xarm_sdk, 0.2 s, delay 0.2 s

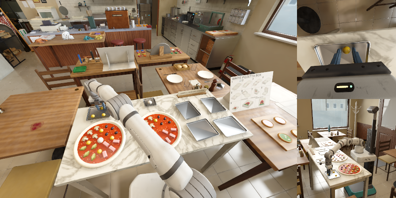R 656 462 876, 1 0 -100, 14 -99 0, 34. Base. Camera 7 143 1535, 74 -7 -67, -9 -100 0
arm.set_servo_cartesian([656.2, 461.7, 876.1, 179.8, -0.5, 7.8])
arm.set_gripper_position(265)
base.move(0.0, 0.0, 0.0)

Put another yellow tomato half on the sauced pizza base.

arm.set_servo_cartesian([656.4, 461.6, 875.8, 179.7, -0.7, 7.8])
arm.set_gripper_position(188)
base.move(0.1, 0.0, 0.0)
